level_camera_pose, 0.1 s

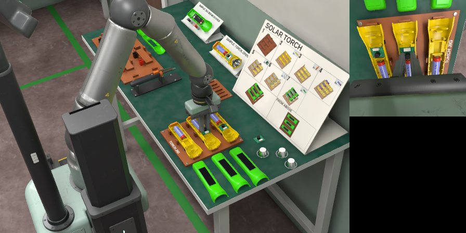R 3 1139 1233, 0 100 0, -89 0 -45, 11. Camera 1206, -6 66 75, 100 9 0
R501785558500600500411500455011

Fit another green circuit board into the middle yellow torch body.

R501787558500600500411500454009
